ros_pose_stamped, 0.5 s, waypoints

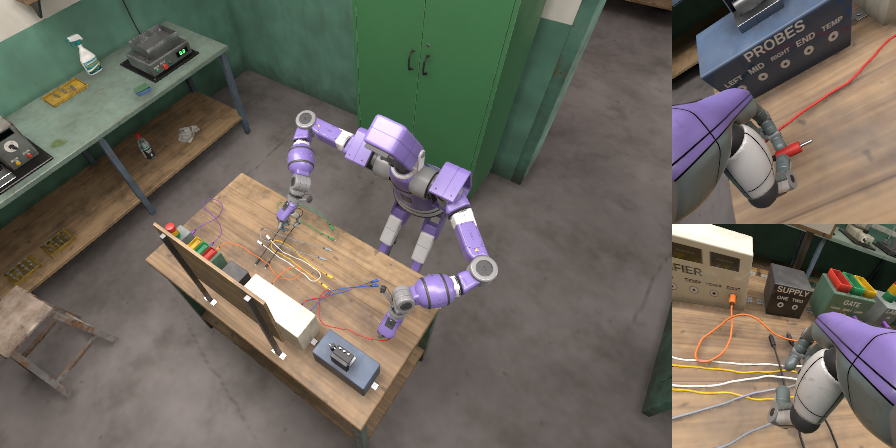R 422 -351 944, 10 22 -97, 91 -42 0, 11, tips 17 28 106, 18 66 108, 7 44 74, -10 40 66. L 538 224 877, -27 -11 -96, -96 -5 27, 0, tips 18 -36 105, 19 -56 107, 7 -45 63, -10 -43 56. Base. Camera 1070 532 2427, -43 -40 -81, -60 80 -8
right_pose: {position: {x: 0.4222, y: -0.3507, z: 0.9439}, orientation: {x: -0.837, y: -0.533, z: -0.103, w: 0.065}}
right_gripper: {position: 0.0111}
right_thumb: {thumb_x: 0.0172, thumb_y: 0.0284, thumb_z: 0.1062}
right_index: {index_x: 0.0176, index_y: 0.0656, index_z: 0.1078}
right_middle: {middle_x: 0.0065, middle_y: 0.0435, middle_z: 0.0745}
right_ring: {ring_x: -0.0099, ring_y: 0.0399, ring_z: 0.0655}
left_pose: {position: {x: 0.5379, y: 0.2242, z: 0.8766}, orientation: {x: 0.722, y: -0.676, z: -0.059, w: 0.135}}
left_gripper: {position: 0.0000}
left_thumb: {thumb_x: 0.0178, thumb_y: -0.0363, thumb_z: 0.1052}
left_index: {index_x: 0.0189, index_y: -0.0560, index_z: 0.1073}
left_middle: {middle_x: 0.0066, middle_y: -0.0449, middle_z: 0.0630}
left_ring: {ring_x: -0.0098, ring_y: -0.0430, ring_z: 0.0560}
base: {forward: 0.0000, left: 0.0000, turn_left: 0.000}

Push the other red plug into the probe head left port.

right_pose: {position: {x: 0.4222, y: -0.3508, z: 0.9438}, orientation: {x: -0.837, y: -0.533, z: -0.103, w: 0.065}}
right_gripper: {position: 0.0112}
right_thumb: {thumb_x: 0.0171, thumb_y: 0.0279, thumb_z: 0.1065}
right_index: {index_x: 0.0173, index_y: 0.0656, index_z: 0.1076}
right_middle: {middle_x: 0.0065, middle_y: 0.0436, middle_z: 0.0738}
right_ring: {ring_x: -0.0097, ring_y: 0.0407, ring_z: 0.0650}
left_pose: {position: {x: 0.5419, y: 0.2314, z: 0.8766}, orientation: {x: 0.835, y: -0.524, z: -0.044, w: 0.159}}
left_thumb: {thumb_x: 0.0199, thumb_y: -0.0532, thumb_z: 0.0945}
left_index: {index_x: 0.0226, index_y: -0.0381, index_z: 0.0944}
left_middle: {middle_x: 0.0066, middle_y: -0.0450, middle_z: 0.0631}
left_ring: {ring_x: -0.0098, ring_y: -0.0426, ring_z: 0.0559}
